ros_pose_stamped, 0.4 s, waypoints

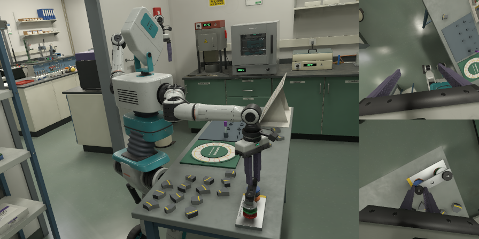R -83 -741 931, 0 0 -100, -97 23 0, 28. L 437 242 1277, 0 0 -100, 0 -100 0, 128. Base. Camera -918 -1236 1519, 66 67 -32, 69 -72 -10
right_pose: {position: {x: -0.0829, y: -0.7410, z: 0.9313}, orientation: {x: 0.620, y: -0.785, z: 0.001, w: 0.001}}
right_gripper: {position: 0.0283}
left_pose: {position: {x: 0.4370, y: 0.2424, z: 1.2770}, orientation: {x: 1.000, y: 0.000, z: 0.000, w: 0.000}}
left_gripper: {position: 0.1280}
base: {forward: 0.0000, left: 0.0000, turn_left: 0.000}

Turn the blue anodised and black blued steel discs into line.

right_pose: {position: {x: -0.0823, y: -0.7401, z: 0.9323}, orientation: {x: 0.550, y: -0.835, z: 0.001, w: 0.001}}
right_gripper: {position: 0.0197}
left_pose: {position: {x: 0.4372, y: 0.2428, z: 1.2768}, orientation: {x: 1.000, y: 0.000, z: 0.000, w: 0.000}}
